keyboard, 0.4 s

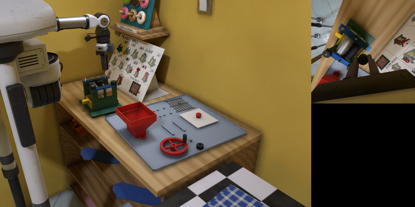R -247 495 1372, 0 100 0, 12 0 99, 26. Base. Camera 693, 0 46 89, 100 -1 0

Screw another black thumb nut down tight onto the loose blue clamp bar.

> a8 f15 w16 q15 x26
